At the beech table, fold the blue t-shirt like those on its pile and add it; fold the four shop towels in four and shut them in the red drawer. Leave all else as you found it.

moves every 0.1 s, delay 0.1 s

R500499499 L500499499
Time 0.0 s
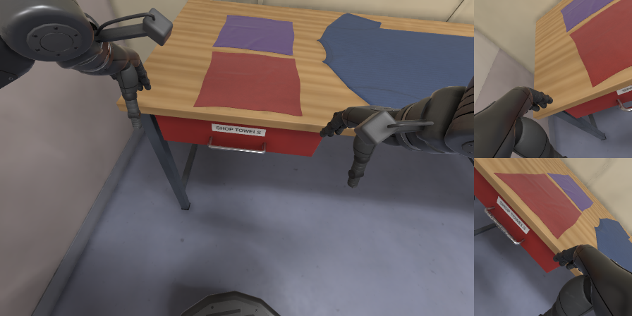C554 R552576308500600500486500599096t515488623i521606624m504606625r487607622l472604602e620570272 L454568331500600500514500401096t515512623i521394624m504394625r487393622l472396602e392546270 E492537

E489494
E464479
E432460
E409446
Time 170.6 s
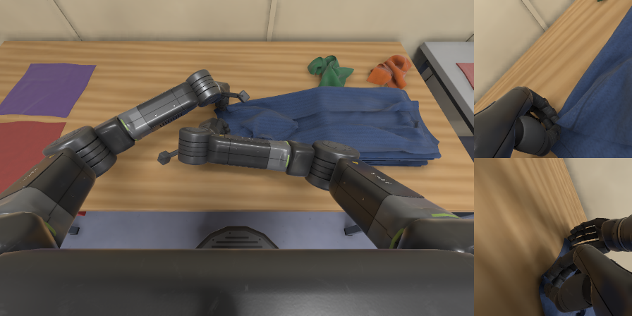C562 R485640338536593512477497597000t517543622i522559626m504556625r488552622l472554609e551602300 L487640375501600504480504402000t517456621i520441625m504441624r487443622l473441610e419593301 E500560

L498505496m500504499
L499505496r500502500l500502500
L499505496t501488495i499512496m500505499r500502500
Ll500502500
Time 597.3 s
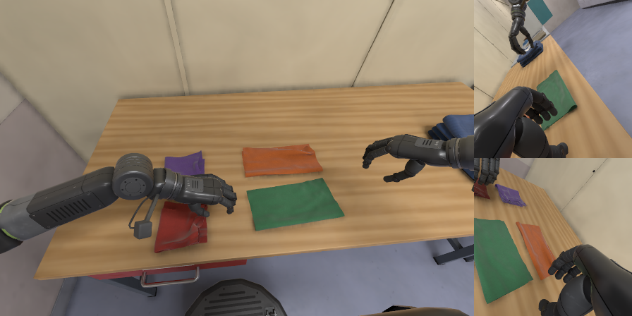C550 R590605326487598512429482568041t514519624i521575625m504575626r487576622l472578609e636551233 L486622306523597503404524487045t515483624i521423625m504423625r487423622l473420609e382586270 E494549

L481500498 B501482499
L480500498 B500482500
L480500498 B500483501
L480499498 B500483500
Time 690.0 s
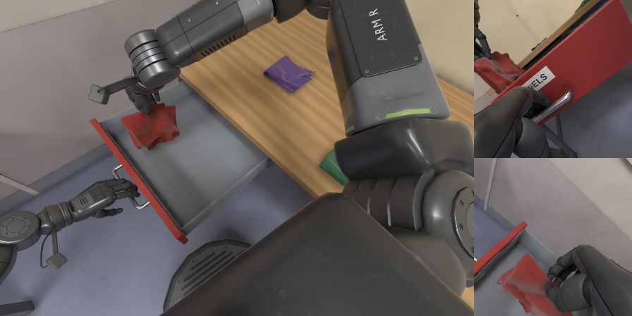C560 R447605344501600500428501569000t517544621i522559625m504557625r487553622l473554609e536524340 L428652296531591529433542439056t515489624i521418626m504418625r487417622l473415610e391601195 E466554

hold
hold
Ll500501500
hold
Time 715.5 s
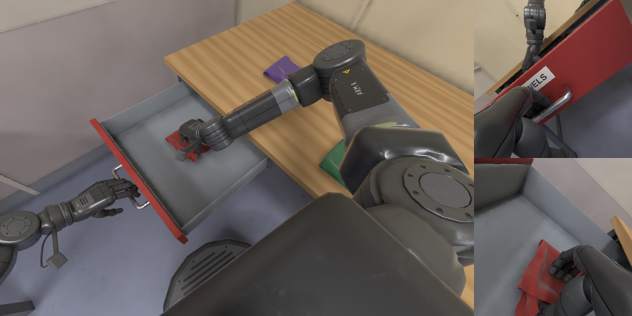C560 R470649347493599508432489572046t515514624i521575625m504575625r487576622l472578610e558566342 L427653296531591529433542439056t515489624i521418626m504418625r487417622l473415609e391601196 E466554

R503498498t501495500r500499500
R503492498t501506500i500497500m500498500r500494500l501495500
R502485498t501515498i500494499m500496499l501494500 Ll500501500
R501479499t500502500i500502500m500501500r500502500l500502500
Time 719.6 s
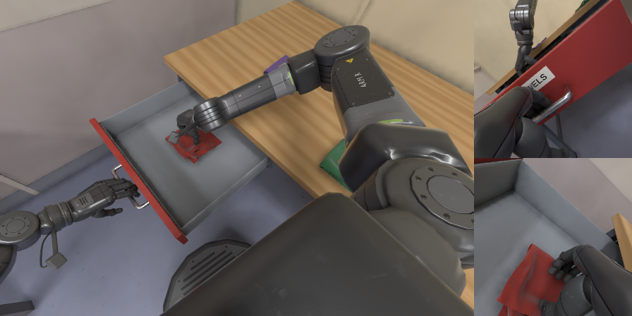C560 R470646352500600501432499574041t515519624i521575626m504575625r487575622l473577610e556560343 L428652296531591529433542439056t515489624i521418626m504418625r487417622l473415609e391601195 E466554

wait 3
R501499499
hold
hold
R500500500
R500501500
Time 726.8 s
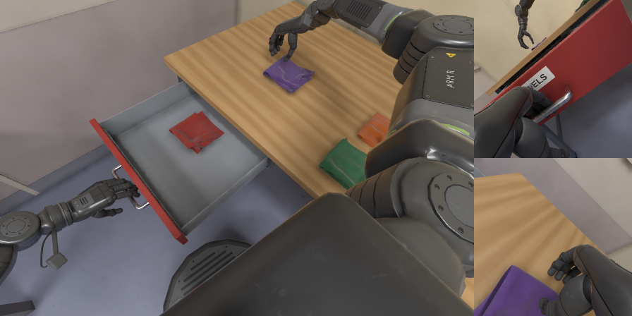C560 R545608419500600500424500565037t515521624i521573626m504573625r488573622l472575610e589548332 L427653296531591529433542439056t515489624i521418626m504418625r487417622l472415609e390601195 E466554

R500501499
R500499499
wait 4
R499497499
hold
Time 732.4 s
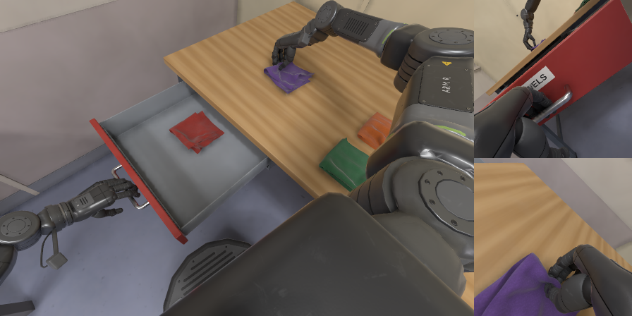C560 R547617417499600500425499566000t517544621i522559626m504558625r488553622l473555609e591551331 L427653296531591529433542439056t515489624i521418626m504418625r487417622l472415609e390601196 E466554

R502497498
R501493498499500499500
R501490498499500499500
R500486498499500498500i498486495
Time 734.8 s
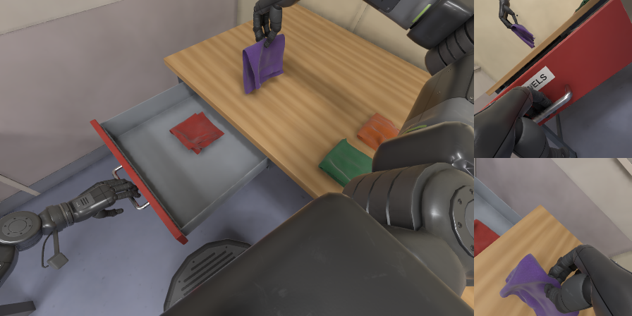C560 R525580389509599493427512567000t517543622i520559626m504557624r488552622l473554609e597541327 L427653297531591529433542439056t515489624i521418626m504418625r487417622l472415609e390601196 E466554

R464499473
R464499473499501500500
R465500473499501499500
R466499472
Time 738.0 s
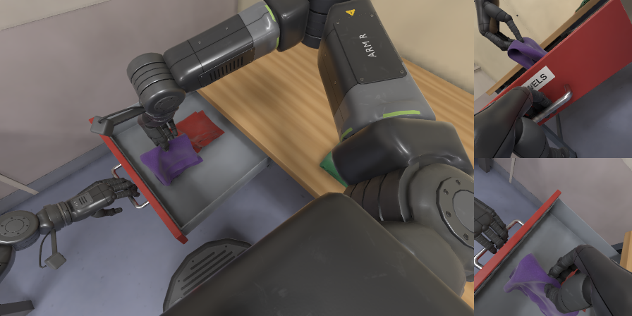C560 R461612320520596480432529568000t517543622i520559626m504557624r488552622l473554609e539538343 L428652296531591529433542439056t515489624i521418626m504418625r487417622l472415609e391600195 E466554

hold
hold
hold
hold
R501499500
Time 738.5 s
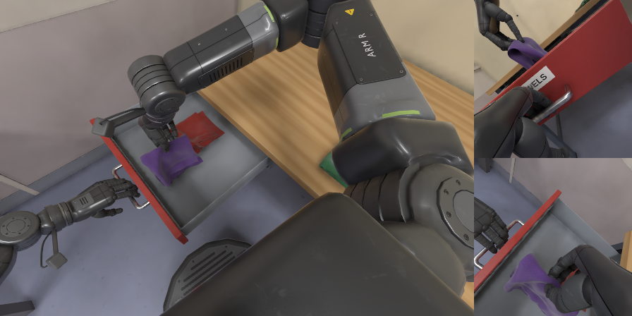C560 R461613321520596480432529568000t517543622i520559626m504557624r488552622l473554609e539537343 L428653296531591529433542439056t515489624i521418626m504418625r487417622l472415609e391601196 E466554

R502499501
hold
hold
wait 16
R500501499500500499500
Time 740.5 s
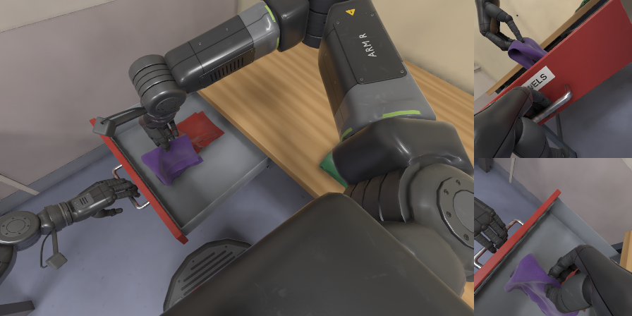C560 R461613321520596480432529568000t517543622i520559626m504557624r488552622l473554609e539537343 L428652296531591529433542439056t515489624i521418626m504418625r487417622l472415609e391600196 E466554

R500503499
R500507499
R500510499499499499500
R500513498
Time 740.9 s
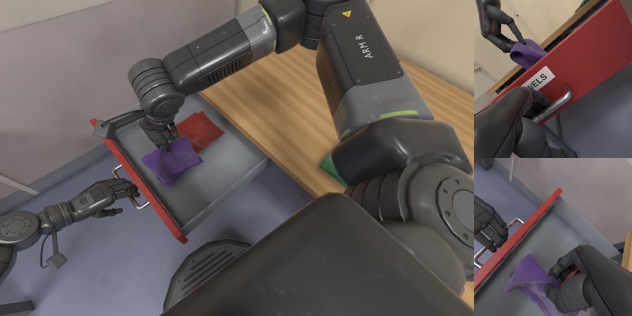C560 R461615321521596480432530567000t517543622i520559626m504557624r488552622l473554609e538538343 L428653296531591529433542439056t515489624i521418626m504418625r487417622l472415609e391600196 E466554

R499515498498499498500
R497516501498500498500
R495517505497500497500
R490516510
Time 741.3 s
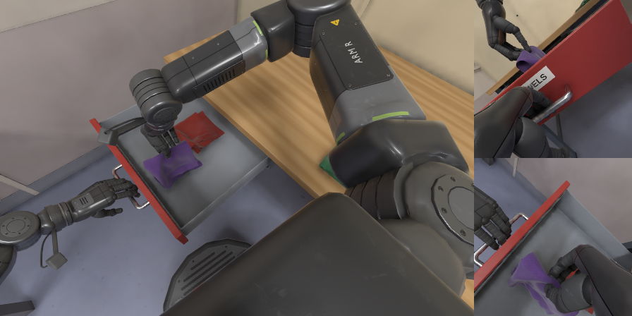C560 R460621321524594477433534566000t517543622i520558626m504557624r488552622l473554609e536542344 L428652296531591529433542439056t515489624i521418626m504418625r487417622l472415609e391600196 E466554

R486515514498500498500
R484514517498500498500
R484514517497500498500e483508497
R485514516498500498500
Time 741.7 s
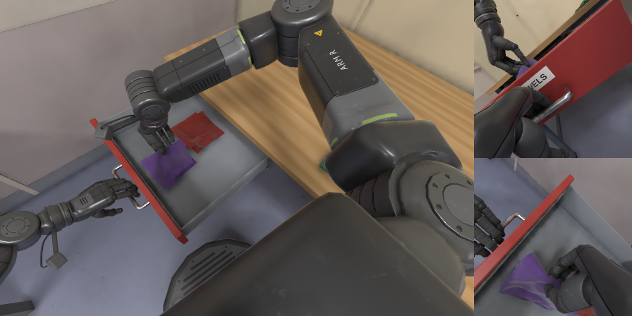C560 R455627326528593474434538565000t517543622i520558626m504557624r488552622l473554609e531547343 L428652296531591529433542439056t515489624i521418626m504418625r487417622l472415609e391600196 E466554

R486514516498500498500
R486514516499500498500
R486513516499500498500 Ll501501500
R487513515499500499500
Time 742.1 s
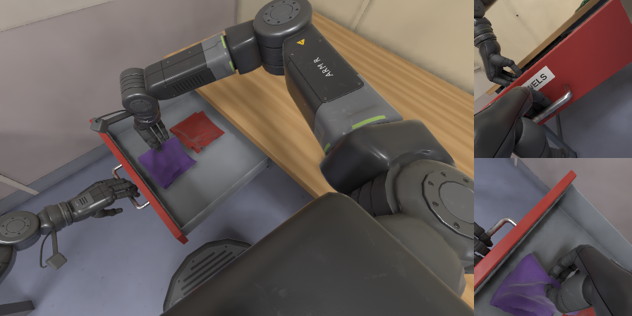C560 R448634333531591471435542563000t517543622i520558626m504557624r488552622l473554609e524550341 L428652296531591529433542439056t515489624i521418626m504418625r487417622l472415609e391600195 E466554

R487513516498501499500
R487514515
R486514515499501499500
R487514514499501499500
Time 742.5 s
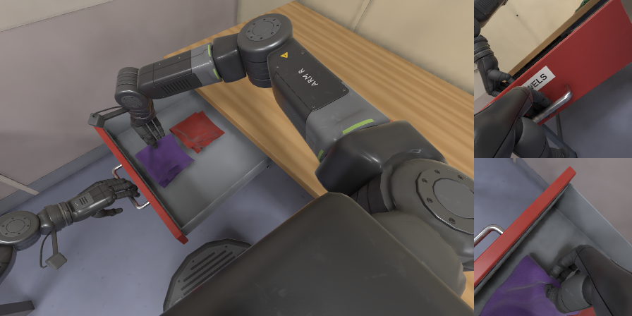C560 R443640339533589469437545563000t517543622i520558626m504557624r488552622l473554609e518556339 L428652296531591529433542439056t515489624i521418626m504418625r487417622l473415609e391600195 E466554

R487513514499501499500 Ll500501501
R489511514
R490510512
R492507509
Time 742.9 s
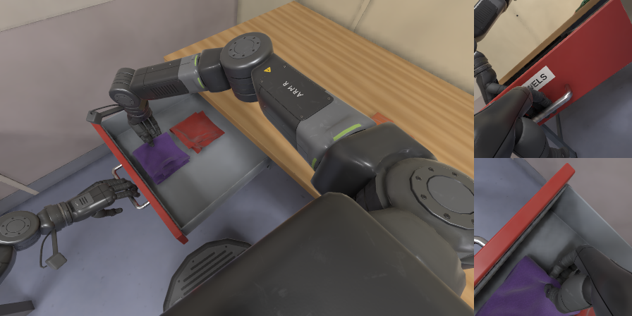C560 R438645345534588467438547562000t517543622i520558626m504557624r488552622l473554609e511562335 L428652296531591529433542439056t515489624i521418626m504418625r487417622l473415610e391600195 E466554

R494506506 Ll499500500
R496503505
R498502503
hold
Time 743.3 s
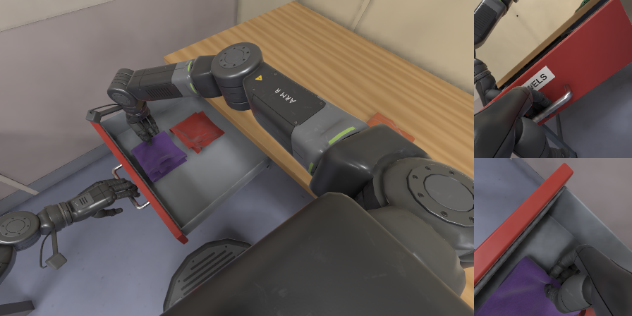C560 R435648348534588467438547563000t517543622i520558626m504557624r488552622l473554609e507565332 L428652296531591529433542439056t515489624i521418626m504418625r487417622l472414609e391600195 E466554

hold
R501499500
Ll501501500
hold
Ll501501499
R500499501501500501500t500511496i500489496m500497499r500502500l500501500 Ll500502499
R499498502502500502500t499501500i500495498m500499500r500505500l500504500
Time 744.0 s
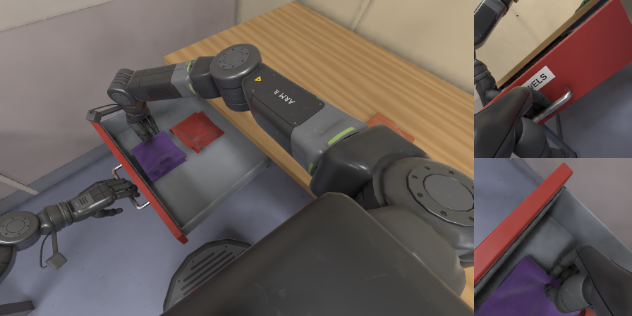C560 R435648348533588467438547563000t517543622i520558626m504557624r488552622l473554609e506566332 L428652296531591529433542439056t515489624i521418626m504418625r487417622l473415609e391600195 E466554

R498497503504500503500t498490502i500503499m500506500r500511500l500507500e501494501
R497496504505500505500t498492502i500501500m500502500r500506500 Ll500503501
R497496503507500508500t499486502i500508501m500508501r500509500l500508500 Ll501503501
R499496502509500510500t500494501i500503501m500502501r500502500l500504500
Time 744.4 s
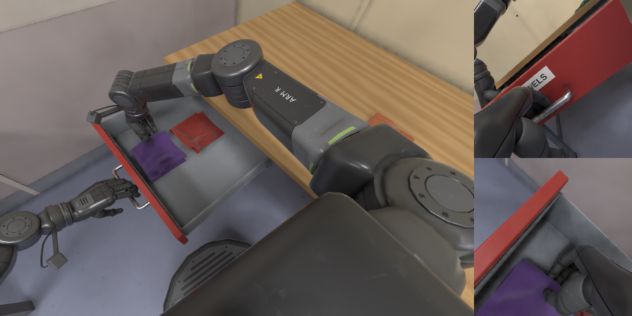C560 R433648350529592472435540565010t515535624i521560625m504560625r488560622l473561609e507564333 L428653296531591529433542439056t515489624i521418626m504418625r487417622l472416609e391601196 E466554

R501494501510500510500t500492500i500507500m500507500r500507500l500508500 Ll500501501
R502493499510500509500t500499500i500500499m500501500r500501500l500502500
R503490497508500508500t500495500i500505500m500505500r500506500l500506500
R505486495507500508500t500499500i500501500m500501500r500501500l500501500 Ll500501500
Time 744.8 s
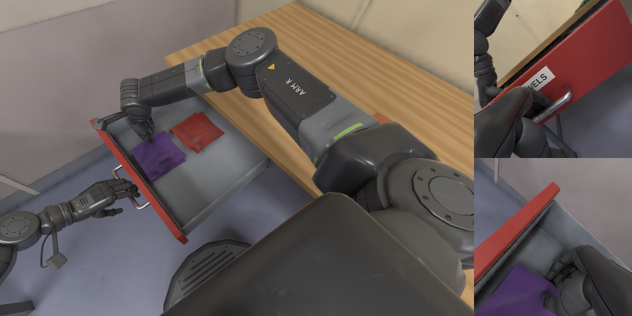C560 R432646351516598486431522569022t515528624i521565625m504565625r487566622l472568609e513561336 L428653296531591529433542439056t515489624i521418626m504418625r487417622l472416609e391601196 E466554

R508483495507500507500t500494500i500507500m500506500r500506500l500506500e516485508
R509480493507500507500t500499500i500501500m500501500r500501500l500501500e517484508 Ll500501500
R509481493506500506500t500495500i500505500m500505500r500504500l500505500e515487506
R508484494504500504500t500497500
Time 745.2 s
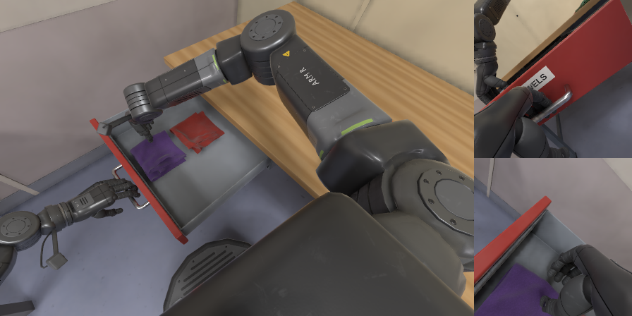C560 R435639349506600495430508571030t515524624i521569625m504569625r487570622l472572609e520555340 L428653296531591529433542439056t515489624i521418626m504418625r487417622l472415609e391600195 E466554

R505489497502500502500
Rm500501500
R501499499
hold
hold
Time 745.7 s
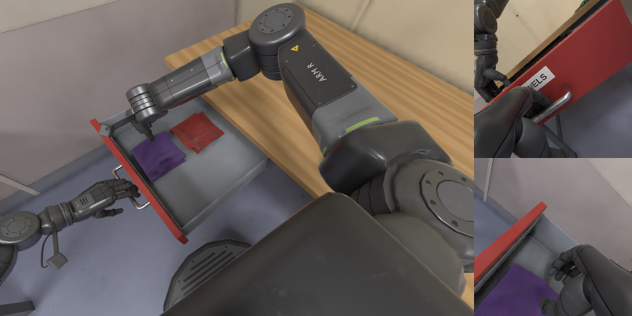C560 R436636348503600498430504571036t515521624i521572625m504573625r487572622l472575609e523553341 L428653296531591529433542439056t515489624i521418626m504418625r487417622l472415609e391601196 E466554

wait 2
R501497500e503505500 L501500500
R501494500500500501500e508512500
R501490500e510514499 Le505497501
R501488500e509511496 L501500499e507495502
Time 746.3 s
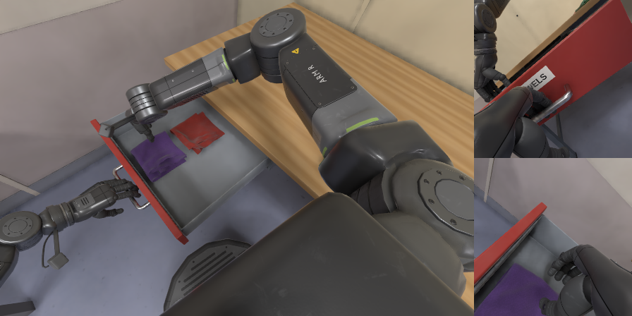C560 R436636348503600498429504571036t515521624i521572625m504573625r487572622l472575609e524555341 L428654297531591529433542439056t515489624i521418626m504418625r487417622l472415609e391601196 E466554

R501484500e507507494 Ll501500500e509493503
R501482500e507504493 Le510491504
R500481499e505501492 Le511489505
R500479500e505498491 Ll500501500e512488505
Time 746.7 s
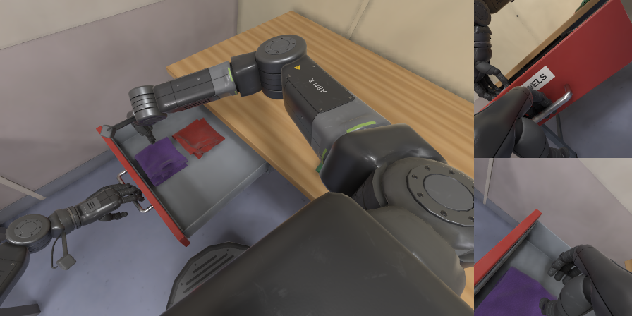C559 R434636350503600498429504571036t515521624i521572625m504573625r487572622l472575609e526564342 L426659299531591529433542439056t515489624i521418626m504418625r487417622l473415609e393604199 E466554

R500478499e504497490 Le513487506
R501478499501500500500e504496490 Le514487507
R501478499e503494490 Le514486507
R501478500e503493490 Ll499501500e514486508
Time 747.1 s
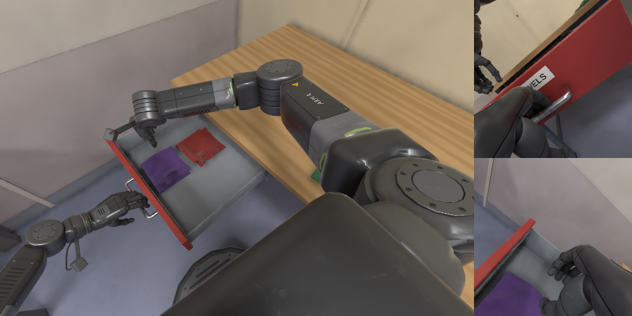C557 R431637353503600498429504571036t515521624i521572625m504573625r487572622l472575609e526571341 L424668302531591529433543439056t515489624i521418626m504418625r487417622l473415609e396607204 E466554

R501478500e502493490 Le513485509
R501480500e502494490 Le513485509
R501482499e501495491 L500498500e512487509
R501484499e501498491 Ll500500501e510489508
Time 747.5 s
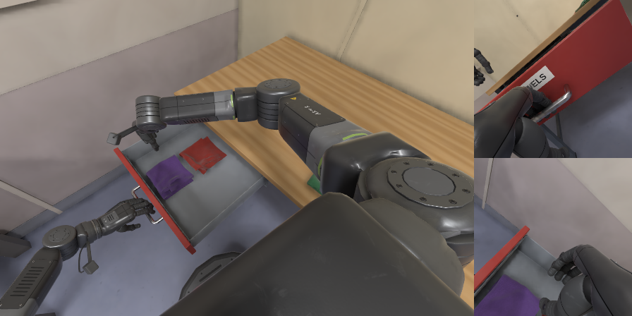C556 R429638357503600498429503571036t515521624i521572625m504573625r487572622l472575609e524579341 L421679305531590529433543439056t515489624i521418626m504418625r487417622l472415609e399612211 E466554

R500486499e500501492 Le508490507
R501489499e500503492 Le506492505
R501492499500500500500e500506493 L501498499
Re500509493 Ll500499499
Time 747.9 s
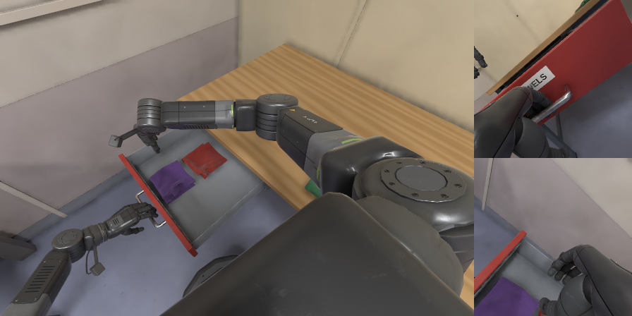C555 R428639358503600498429503571036t515521624i521572625m504573625r487572622l472575609e524585338 L420685307531591529434543439056t515489624i521418626m504418625r487417622l472415610e402614215 E466554

hold
Ll500500499
R500498500 Ll500501500
hold
hold
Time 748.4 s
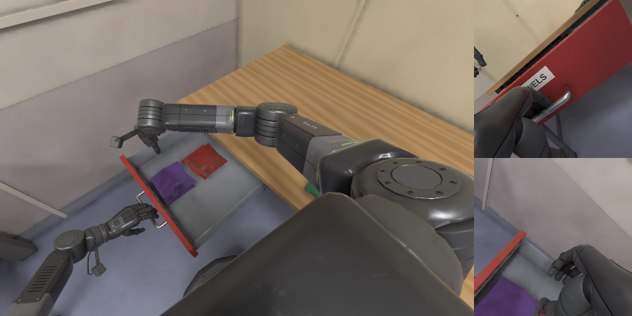C555 R428639358503600498429503571036t515521624i521572625m504573625r487572622l472575609e524589337 L420686306531591529434542438056t515489624i521418626m504418625r487417622l472415609e402614215 E466554

R502498500
R504497501
R508496502
R511494502
R515493503
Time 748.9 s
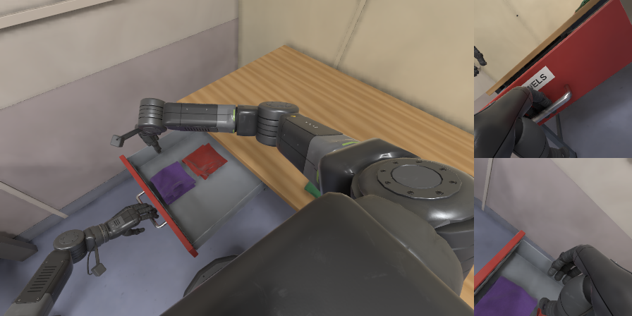C555 R429639358503600498429503571036t515521624i521572625m504573625r487572622l472575609e525588337 L420686306531591529434542438056t515489624i521418626m504418625r487417622l472415609e402614215 E466554

R519492504500500501500
R523491506
R526490506
R529488506
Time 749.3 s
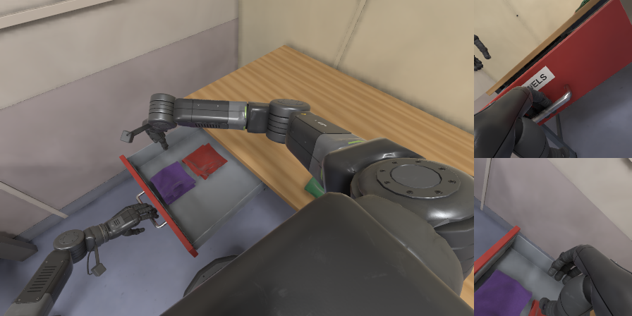C555 R436636360502600499429502571036t515521624i521572625m504573625r487572622l472575609e532588339 L420686306531591529434542438056t515489624i521418626m504418625r487417622l472415609e402614215 E466554

R533487507500500501500t500501500l500499500
R537487507i500499500m500499500
R541488507501500501500
R542489507
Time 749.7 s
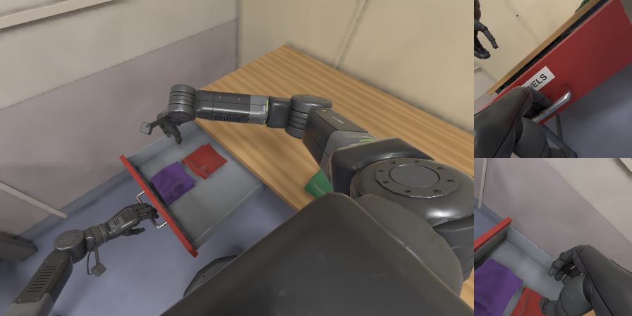C555 R449631363501600499429502571036t515522624i521572625m504572625r487572622l472574609e545586341 L420686306531591529434542438056t515489624i521418626m504418625r487417622l472415609e402614215 E466554

R543492506500500501500t500501500
R544495505t501500500
R545496504t501500500e544486494
R545497504t500499500e543483492
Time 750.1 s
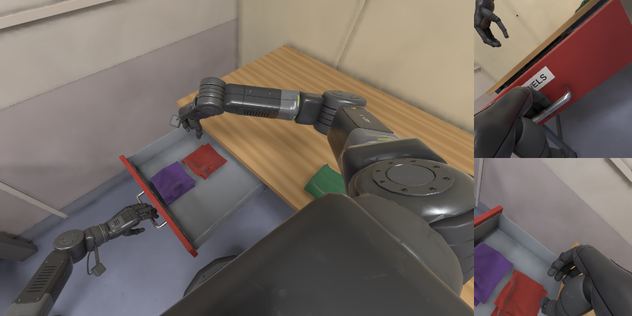C555 R466628366500600500429500571034t515523624i521572625m504572625r487572622l472574609e563583340 L420685306531591529434542438056t515489624i521418626m504418625r487417622l472415609e402614215 E466554

R547497504
R547498503
R548499502
R548498502500501500500t500501500
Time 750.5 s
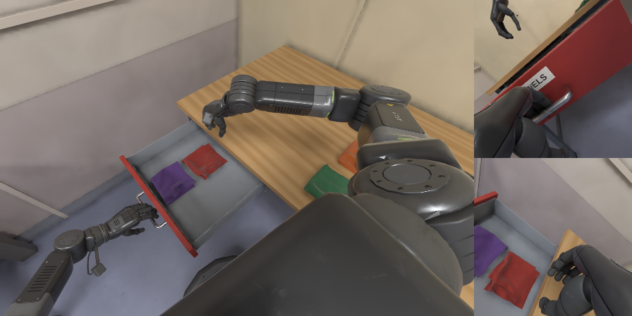C555 R485628368500600500429500571035t515522624i521572625m504572625r487572622l472574609e580576336 L420686307531591529434542438056t515489624i521418626m504418625r487417622l472415609e402614216 E466554

R549498501
R547498499
R547498498
R545498496
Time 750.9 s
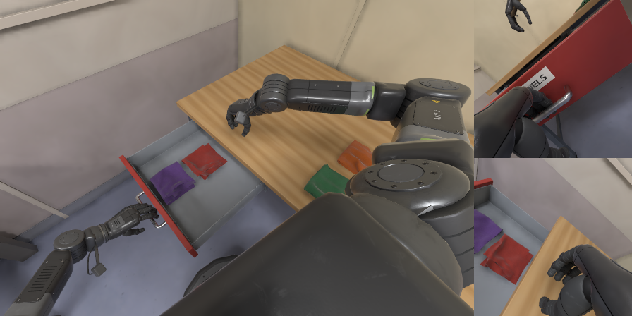C555 R504627369499600500430500571034t515523624i521572625m504572625r487572622l472574609e596566328 L420686307531591529434542438056t515489624i521418626m504418625r487417622l472415609e401615216 E466554

R543499493
R542499489
R539499487
R539500483
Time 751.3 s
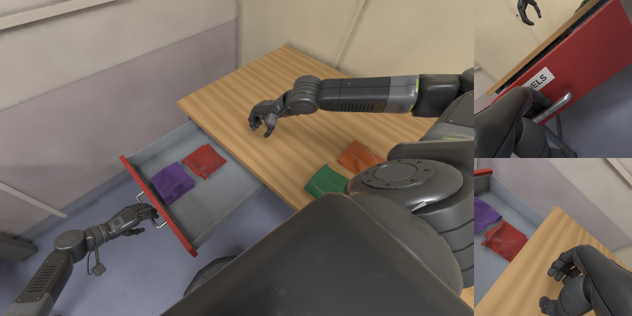C555 R522627366499600500430500571034t515523624i521572625m504572625r487572622l472574609e607553318 L420686307531591529434542438056t515489624i521418626m504418625r487417622l472415609e401615216 E466554

R538500480
R539501477e513467472
R540502475
R541504473500501500500
